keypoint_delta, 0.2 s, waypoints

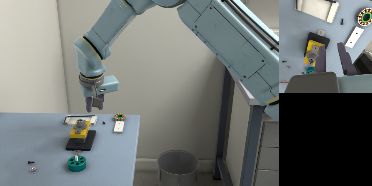R -147 417 861, -11 97 20, 88 0 48, 24. Base. Camera 502, 0 40 92, 100 1 0

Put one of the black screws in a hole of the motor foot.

R512522536509503497514503486 B500500500
